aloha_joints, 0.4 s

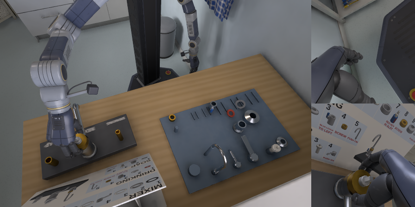R joints 93 59 -67 80 49 -68 9, 422 -614 943, 0 0 -100, 84 -54 0, 49, tips 14 15 124, 24 78 125, 6 79 126, -9 40 60, -21 39 54. L joints -12 -19 14 38 23 -12 -23, 82 239 436, -49 0 -87, -87 0 49, 96, tips 15 12 123, 21 -106 124, 4 -106 125, -13 -107 122, -28 -104 102. Torso joints 604. Base. Camera 718 -515 1505, -41 29 -86, 58 81 0
[-0.213, -0.333, 0.249, 0.661, 0.396, -0.216, -0.400, 1.00, 0.015, 0.012, 0.123, 0.021, -0.106, 0.124, 0.004, -0.106, 0.125, -0.013, -0.107, 0.122, -0.028, -0.104, 0.102, 1.623, 1.038, -1.161, 1.402, 0.855, -1.190, 0.163, 0.51, 0.014, 0.015, 0.124, 0.024, 0.078, 0.125, 0.006, 0.079, 0.126, -0.009, 0.040, 0.060, -0.021, 0.039, 0.054, 0.604, 0.000, 0.000, 0.000]

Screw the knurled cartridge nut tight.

[-0.215, -0.331, 0.250, 0.657, 0.397, -0.214, -0.401, 1.00, 0.015, 0.012, 0.123, 0.021, -0.106, 0.124, 0.004, -0.106, 0.125, -0.013, -0.107, 0.122, -0.028, -0.104, 0.102, 1.413, 1.011, -1.132, 1.412, 0.343, -1.553, 1.066, 0.36, 0.017, 0.017, 0.124, 0.023, 0.076, 0.125, 0.006, 0.075, 0.125, -0.010, 0.041, 0.062, -0.021, 0.040, 0.055, 0.604, 0.000, 0.000, 0.000]
